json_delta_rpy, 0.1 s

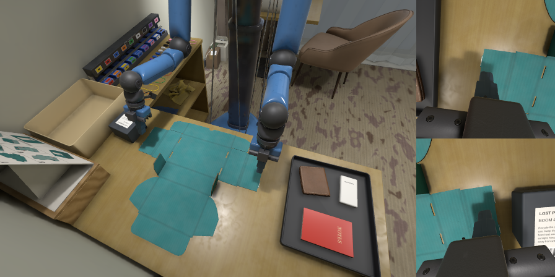R 562 -277 912, 26 -4 -96, -5 -100 3, 0. L 586 237 910, 26 2 -96, -5 -100 -3, 0. Base. Camera 927 215 1543, -53 -26 -81, -34 94 -8

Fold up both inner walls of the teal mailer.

{"right": {"position": {"x": -5.1, "y": -8.1, "z": -18.6}, "rotation": {"roll": -0.3, "pitch": 0.0, "yaw": 0.0}}, "left": {"position": {"x": -3.8, "y": 8.6, "z": -18.0}, "rotation": {"roll": 0.3, "pitch": 0.1, "yaw": -0.1}}}
